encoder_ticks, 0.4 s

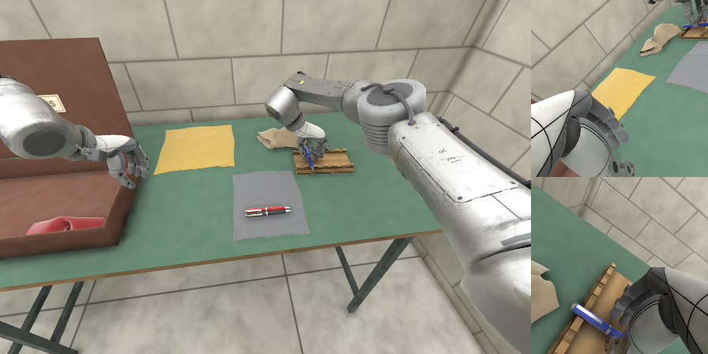R joints 87 27 -97 36 -104 95 -60, 765 -244 859, 0 -3 -100, -7 -100 3, 23, tips 15 31 134, 26 70 136, 7 70 135, -11 43 71. L joints 73 81 -69 111 -103 53 -145, 586 257 974, 0 0 -100, -95 32 0, 25, tips 15 -30 135, 25 -71 135, 7 -71 135, -11 -72 131. Torso joints 668. Base. Camera 135 -9 1373, 72 -9 -69, -12 -99 0
3039,2356,946,2455,863,3129,1361,23,15,31,134,26,70,136,7,70,135,-11,43,71,2875,2969,1265,3316,871,2653,397,25,15,-30,135,25,-71,135,7,-71,135,-11,-72,131,668,0,0,2048

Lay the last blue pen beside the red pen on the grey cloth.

3031,2349,945,2444,861,3122,1361,23,16,32,134,26,70,136,7,69,135,-11,43,71,2875,2969,1265,3316,871,2653,397,25,15,-30,135,25,-70,135,6,-71,135,-11,-72,131,668,0,0,2048
